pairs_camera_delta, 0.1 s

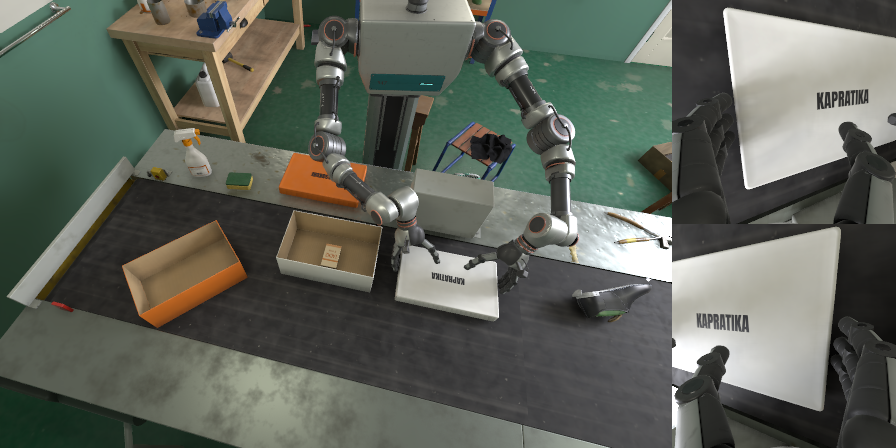R 262 123 1103, 28 81 51, -94 11 34, 115, tips 0 -70 145, 23 65 148, 0 63 149, -23 61 149. L 488 168 1072, -44 67 60, -87 -48 -11, 116, tips 0 70 145, 23 -62 149, 0 -63 148, -23 -64 148. Base. Camera 1038, 0 -56 -83

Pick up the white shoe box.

R: position x=+0 y=-24 z=-34 rotation rx=-0.1 ry=+0.1 rz=-0.1 grip=+6 thumb thumb_x=+0 thumb_y=+1 thumb_z=+0 index index_x=+0 index_y=+3 index_z=-2 middle middle_x=+0 middle_y=+5 middle_z=-2 ring ring_x=+0 ring_y=+7 ring_z=-2 | L: position x=+2 y=-24 z=-35 rotation rx=+0.0 ry=-0.1 rz=+0.1 grip=+4 thumb thumb_x=+0 thumb_y=-1 thumb_z=+0 index index_x=+0 index_y=-6 index_z=-2 middle middle_x=+0 middle_y=-4 middle_z=-2 ring ring_x=+0 ring_y=-4 ring_z=-1 | base forward=+0 left=+0 turn_left=+0.0
